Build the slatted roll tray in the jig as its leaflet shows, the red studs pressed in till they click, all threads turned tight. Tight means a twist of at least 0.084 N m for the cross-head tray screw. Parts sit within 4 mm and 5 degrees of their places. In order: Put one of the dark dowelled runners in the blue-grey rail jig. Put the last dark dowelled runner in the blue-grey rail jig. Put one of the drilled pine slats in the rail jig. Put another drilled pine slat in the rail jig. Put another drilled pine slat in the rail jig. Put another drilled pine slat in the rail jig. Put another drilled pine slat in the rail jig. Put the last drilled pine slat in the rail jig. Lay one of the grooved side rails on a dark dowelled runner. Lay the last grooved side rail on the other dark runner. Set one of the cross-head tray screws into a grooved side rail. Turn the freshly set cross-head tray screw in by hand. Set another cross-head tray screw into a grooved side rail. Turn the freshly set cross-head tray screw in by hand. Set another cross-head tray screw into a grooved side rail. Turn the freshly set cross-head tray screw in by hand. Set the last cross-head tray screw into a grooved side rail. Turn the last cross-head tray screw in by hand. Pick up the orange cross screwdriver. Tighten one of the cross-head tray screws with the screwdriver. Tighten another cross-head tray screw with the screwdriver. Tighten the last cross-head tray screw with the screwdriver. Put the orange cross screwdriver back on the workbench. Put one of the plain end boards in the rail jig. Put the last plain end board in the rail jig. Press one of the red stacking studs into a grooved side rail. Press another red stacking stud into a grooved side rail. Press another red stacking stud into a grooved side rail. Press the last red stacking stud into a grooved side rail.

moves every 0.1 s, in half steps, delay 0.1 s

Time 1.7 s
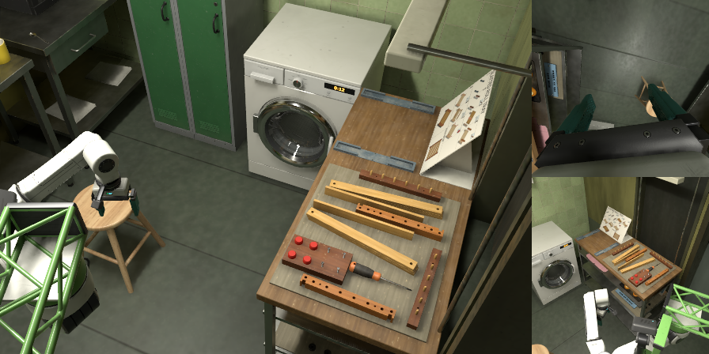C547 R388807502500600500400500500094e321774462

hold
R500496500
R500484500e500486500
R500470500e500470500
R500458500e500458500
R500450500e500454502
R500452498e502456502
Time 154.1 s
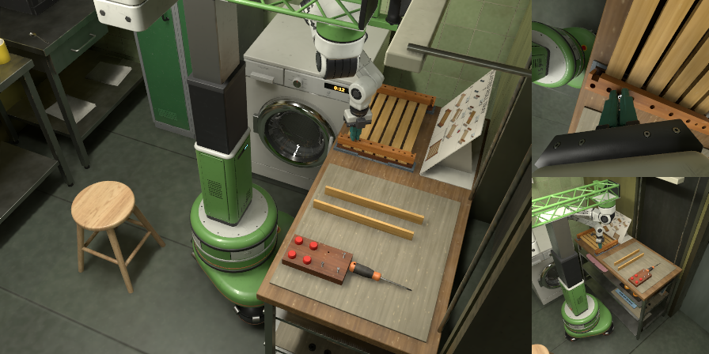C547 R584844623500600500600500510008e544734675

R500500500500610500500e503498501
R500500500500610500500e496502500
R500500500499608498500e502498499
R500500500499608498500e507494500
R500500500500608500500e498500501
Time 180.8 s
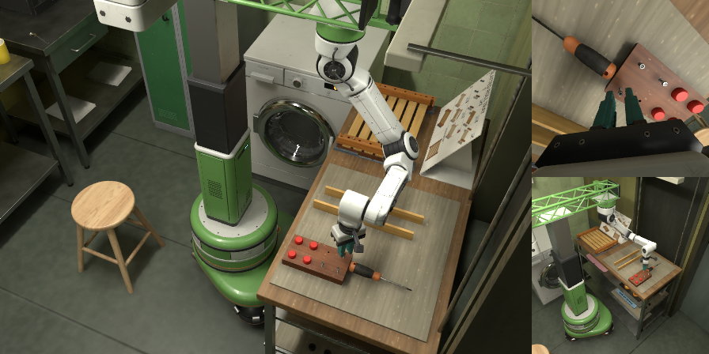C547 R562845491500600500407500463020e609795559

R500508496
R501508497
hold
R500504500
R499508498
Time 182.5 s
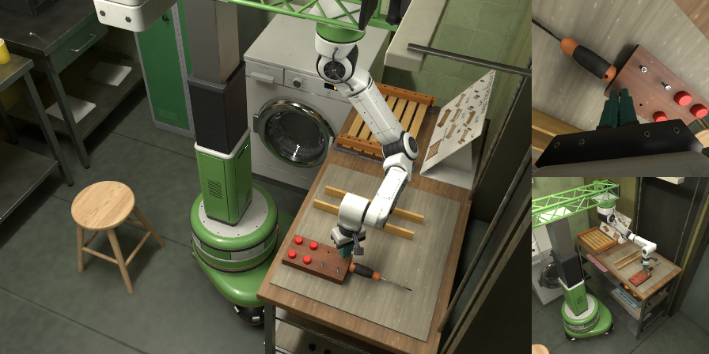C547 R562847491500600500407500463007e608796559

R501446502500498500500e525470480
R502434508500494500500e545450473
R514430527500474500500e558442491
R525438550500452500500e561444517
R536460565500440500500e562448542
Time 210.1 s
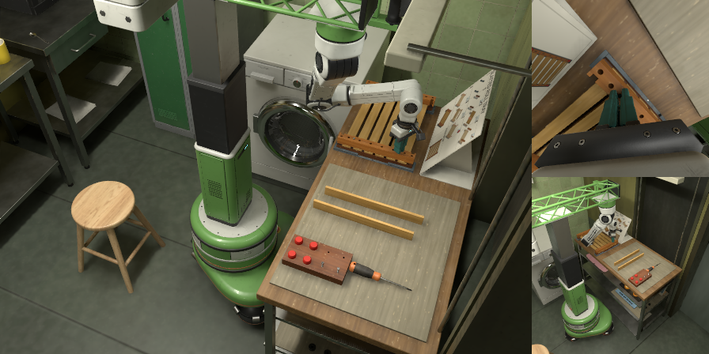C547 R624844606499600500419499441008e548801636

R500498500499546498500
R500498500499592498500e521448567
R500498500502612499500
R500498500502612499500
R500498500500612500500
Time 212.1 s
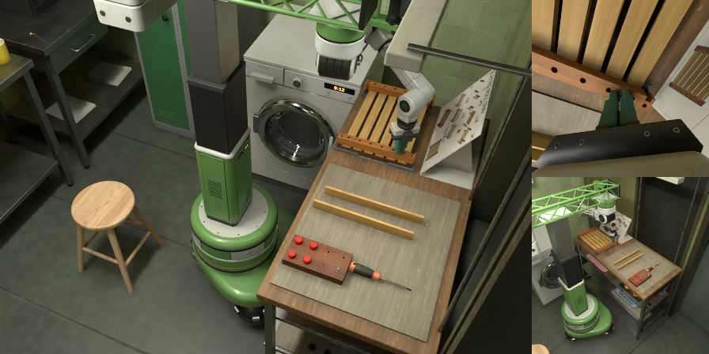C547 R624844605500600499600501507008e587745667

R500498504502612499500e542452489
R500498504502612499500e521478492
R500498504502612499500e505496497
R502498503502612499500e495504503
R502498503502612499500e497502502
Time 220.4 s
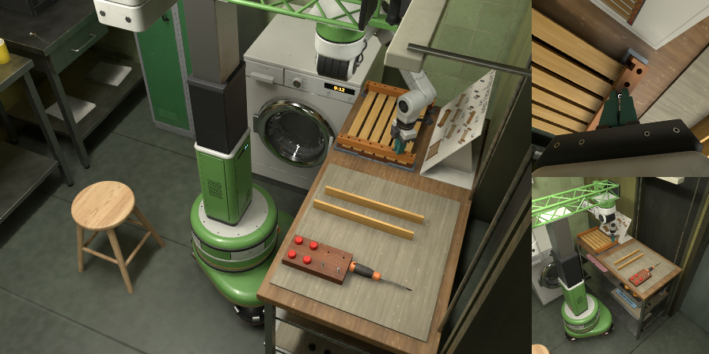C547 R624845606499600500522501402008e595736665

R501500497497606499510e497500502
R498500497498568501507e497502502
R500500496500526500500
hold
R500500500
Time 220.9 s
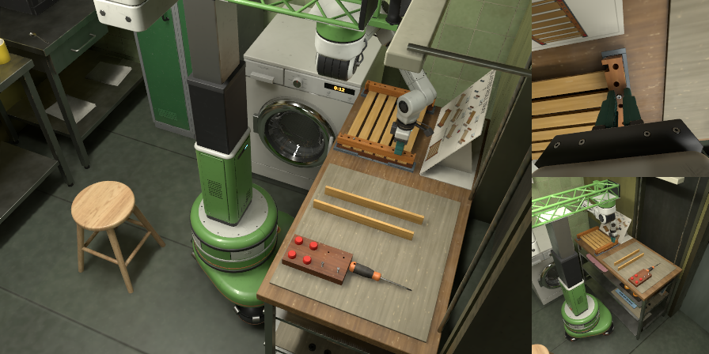C547 R624845605500600500462500408015e595736665

hold
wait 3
R499484498500500500505
R494472490
R480472458500498500500
R463480422500496500500
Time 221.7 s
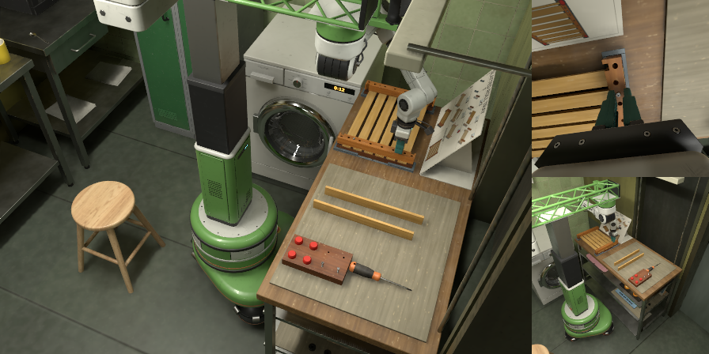C547 R624842604500600500462500407016e595735665

R454490395500496500500
R449496386500494500500e555570451
R445500384500492500500e555584440
R445500384500492500500e557590427
R445500384500490500500e554592415
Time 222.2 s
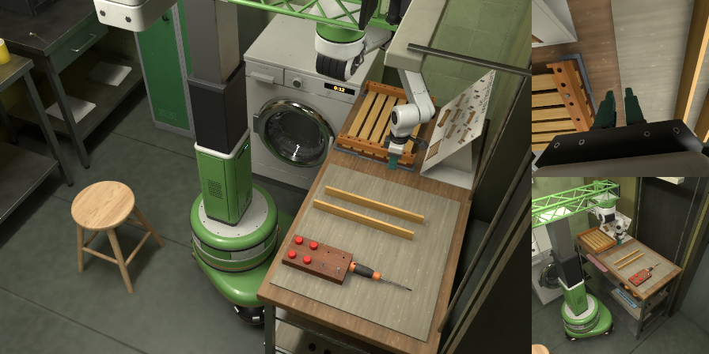C547 R612839579500600500467500406020e607748655

R443500385500486500500e547596402
R438500388500480500500e533600395
R433500391500476500500e520604388
R428500394500478500500e507598382
R423500397500482500500e497592377
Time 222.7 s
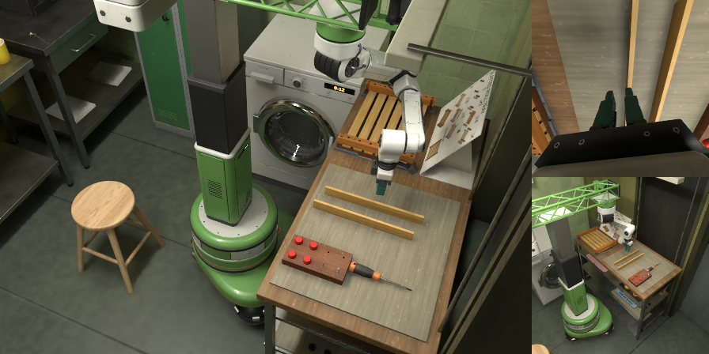C547 R596839549500600500481500402020e617774629

R420500401500486500500e485584372
R420500401500490500500e473580372
R419500399499492498500e459570373
R419500399499492498500e449562375
R421500398499490498500e440552380
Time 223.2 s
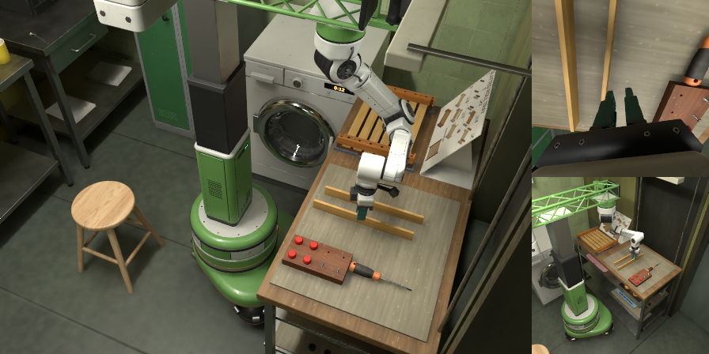C547 R575839522500600500493500400020e612796595

R422500400498490501500e434544385
R423502406498492501500e435532394
R429502412499492498500e442518402
R433506414499494498500e468492398
R435512413497494499500e499468392
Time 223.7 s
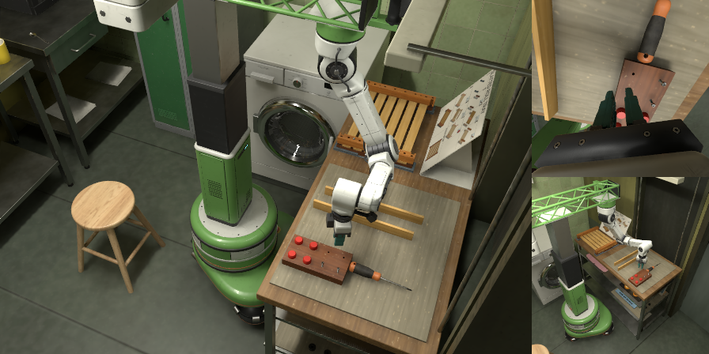C547 R555840497500600501502501400020e595806565

R450518432e512460411
R473522458e517468446
R492516482e516482479
Re509492495
hold
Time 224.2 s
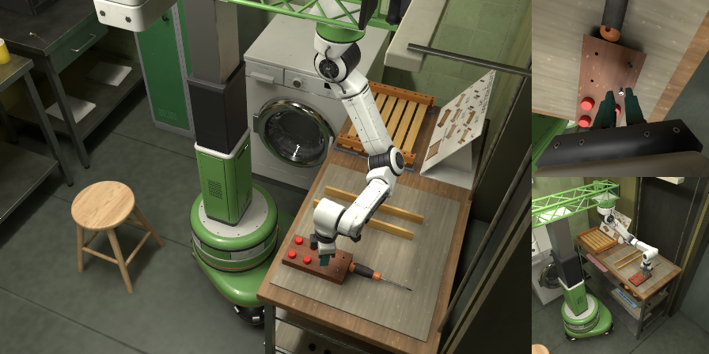C547 R544845483501600501505501400020e596799546

hold
R501500497
R499502498
R500506500
R498508501501500502500
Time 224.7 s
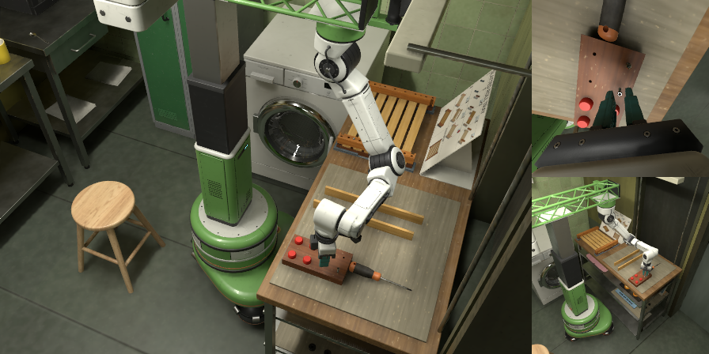C547 R544845483500600500505500400020e596799546

R498506501
R500504500
R500506500
R500508500
hold
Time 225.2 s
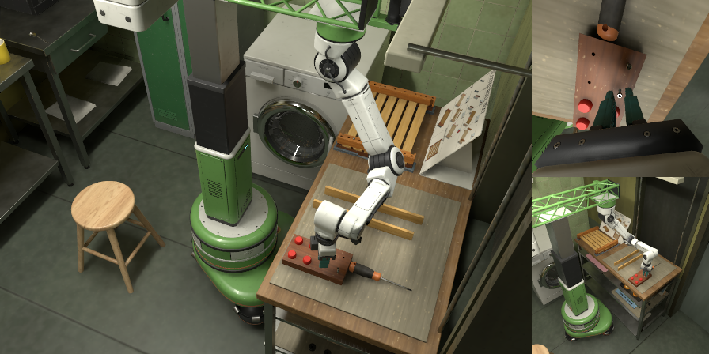C547 R544847483500600500505500400020e596799546

R500502500
R500500500500500500480
hold
hold
hold
hold
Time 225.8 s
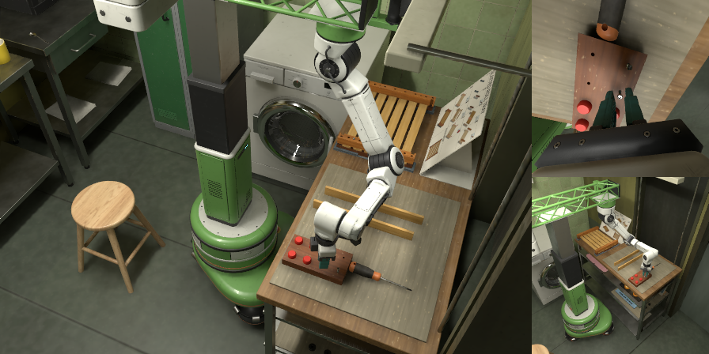C547 R544847483500600501505501400020e596799546

hold
hold
hold
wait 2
R498484501
R498464501
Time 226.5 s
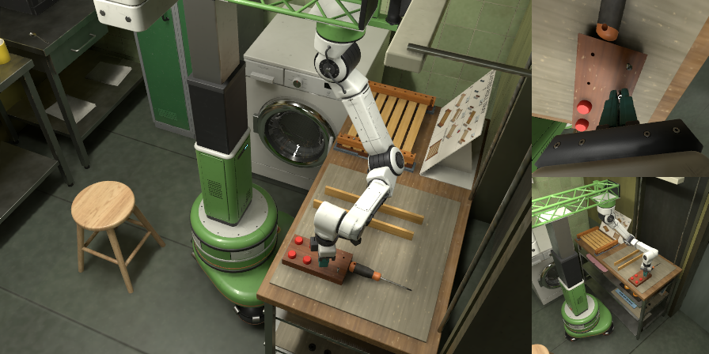C547 R544847483500600501505501400007e596799546

R502444503e527472475
R509432511500498500500e551452468
R529430541500494500500e577436489
R549440575500488500500e599428522
R565462598500480500500e611422553
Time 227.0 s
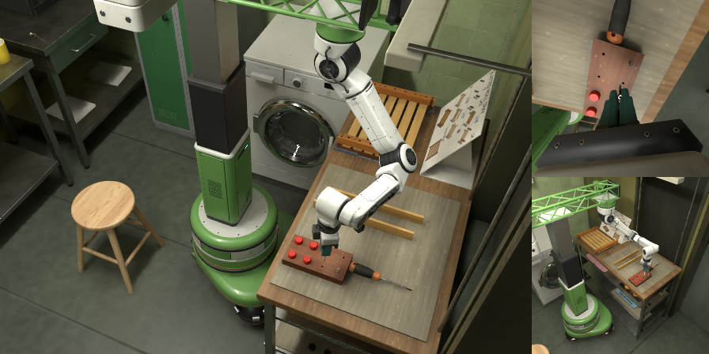C547 R546833486500600499506499400007e606790542

R572484611503470501500e599436581
R575494614504456502500e574466617
R575496614503446501500e561470631
R574498612503444501500e549466641
R573498612503448501500
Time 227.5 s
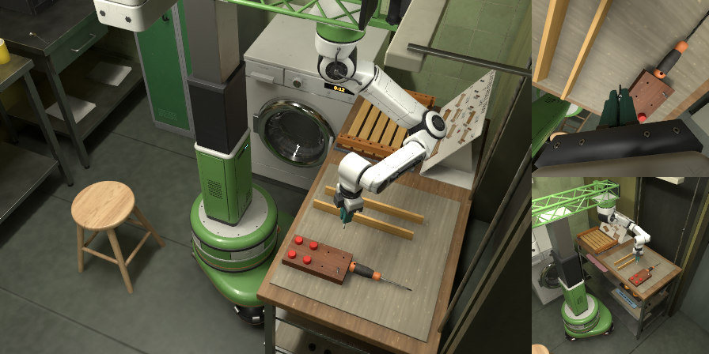C547 R564828514500600499537499407007e629776566

R574498612500448500500
R574498612502446499500
R571498612502442499500
R569498608500436500500
R562496596500432500500
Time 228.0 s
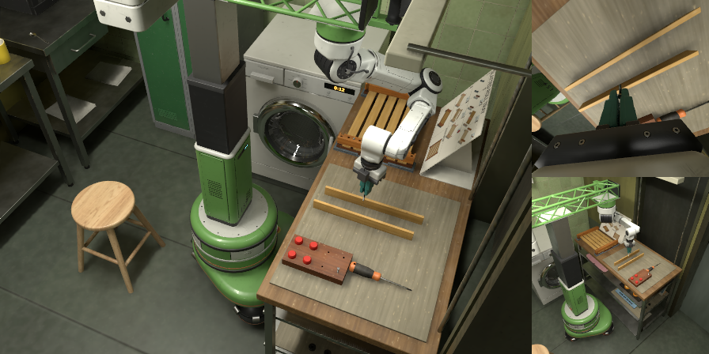C547 R584827543500600500577500436007e631767611

R550496580501432502500
R537498562501432502500
R528500551500432500500
R527500561502432499500
R525498574502432499500e395498586
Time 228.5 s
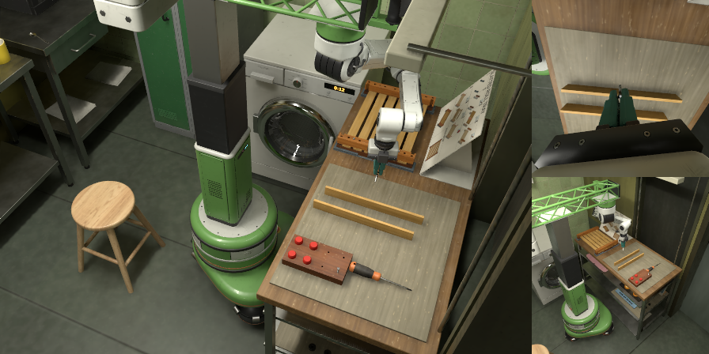C547 R596827563500600499600500494007e613760644

R518498570500432500500e385508573
R511498558500432500500
R511498566500432500500
R514498582500434500500
R516498602500434500500
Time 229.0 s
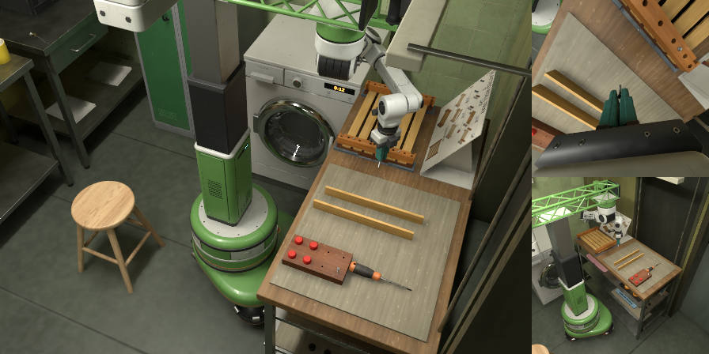C547 R601826581500600499584500554007e585760662

R518498617502436499500
R520498628502440499500
R522498631500444500500
R522498631500448500500
R521496629500450500500
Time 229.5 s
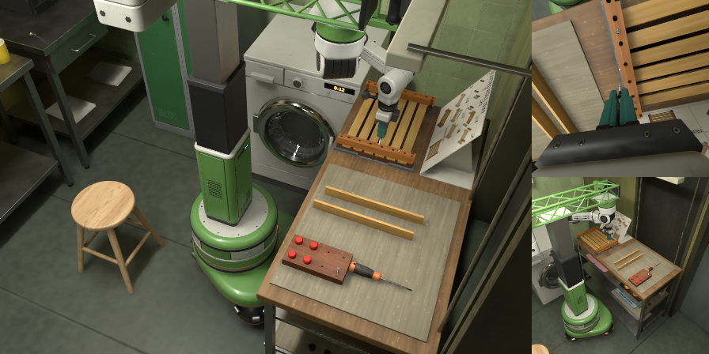C547 R606826612500600500542500591007e552749672

R518496624500444500500
R518496617502436499500
R518498613502432499500
R518498613500432500500
R519498614500432500500
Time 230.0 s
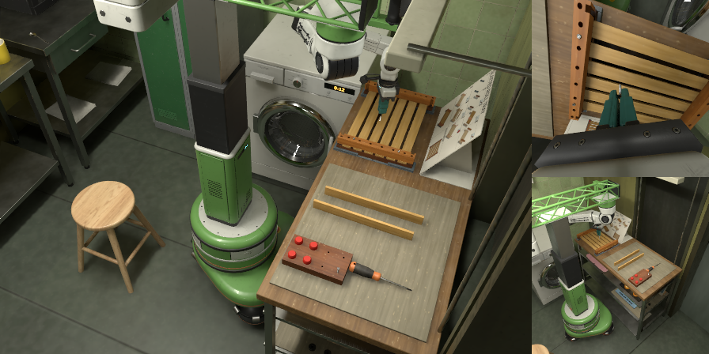C547 R611825644500600500489500599007e535746671

R518498617502432499500
R519498619502434499500
R520498623500438500500e521502504
R520498628500448500500e532496507
R521496629503460501500
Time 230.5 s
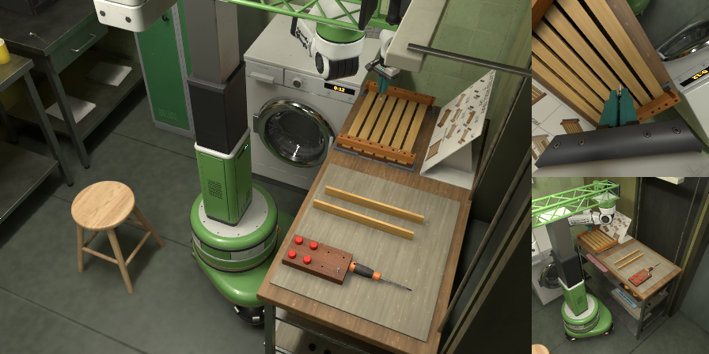C547 R616825675500600499434501575007e535748671

R520498623503472501500
R521502613502480499500
R514508582502488499500
R508510549
R505508520
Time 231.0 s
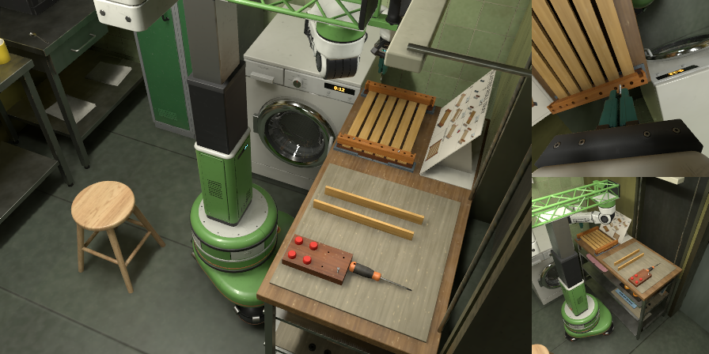C547 R621825705500600499417501555007e547749672

R503502505502500499500
hold
hold
hold
R501512497503500498500e496500500
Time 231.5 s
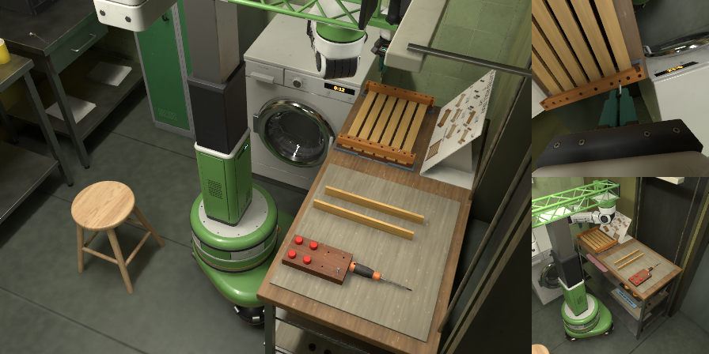C547 R621826708501600500416500555007e549750672

R501526497507500496500
R501530497
R501528497
R500522500
R500516500
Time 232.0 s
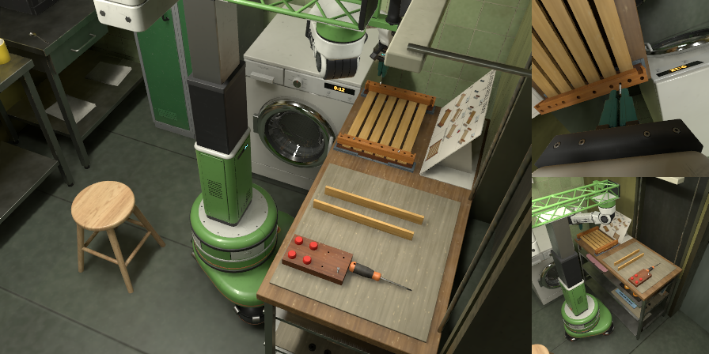C547 R622832707502600503416500555007e548752671

R500512500
R500512500
hold
hold
hold
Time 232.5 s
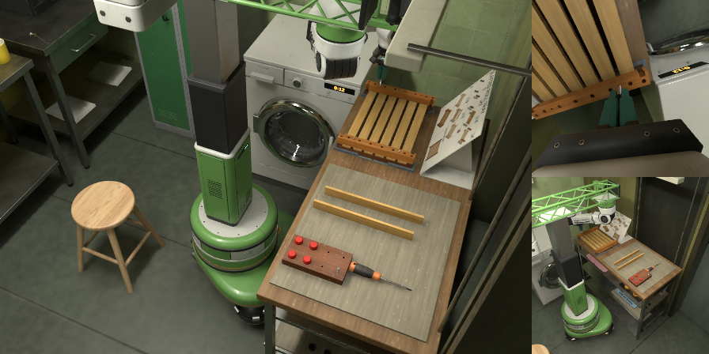C547 R622835708502600503416500555007e549754671

R500512500497500502500
R500524500493500504500
R502534499
R500534500499500503500
R498526501
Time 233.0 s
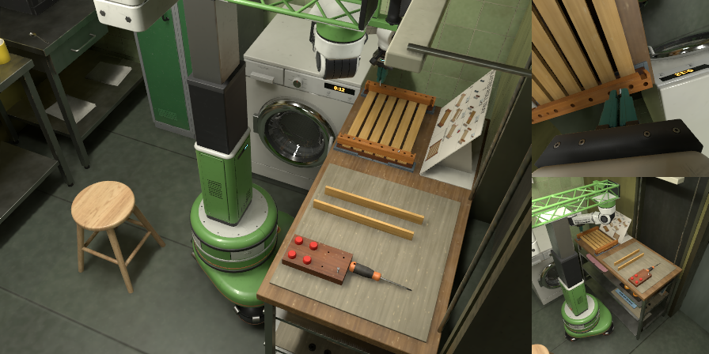C547 R622840708500600500416501555007e552756670

R500514500500506500500
R501504497500542500500e504496502
R501504497500580500500
R501504497500598500500
R501504497500602500500e501494502
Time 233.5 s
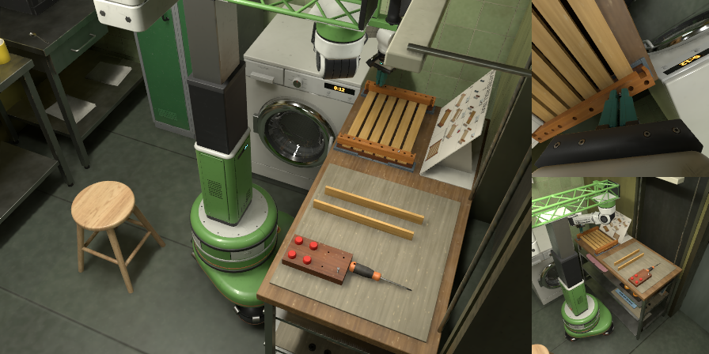C547 R622843708500600500435500576007e554757670

R501504497500604500500
R501504497498604501500
R501504497498604501500
R501504497500604500500e504494502
R501504497500602500500
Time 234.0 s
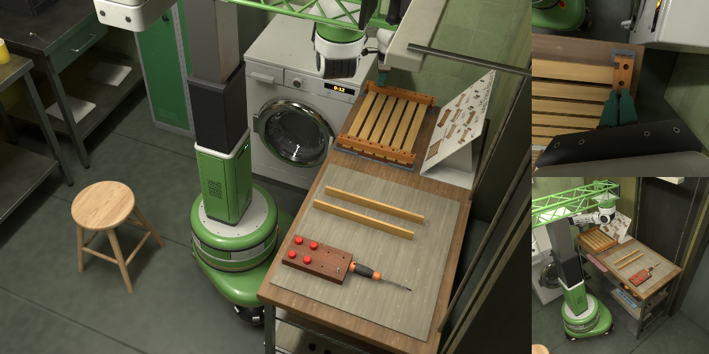C547 R622843708500600500522500598007e554756670

R501504497500602500500
R501504497500604500500
R501504497500604500500e501496502
R501504497498604501500
R501504497498604501500
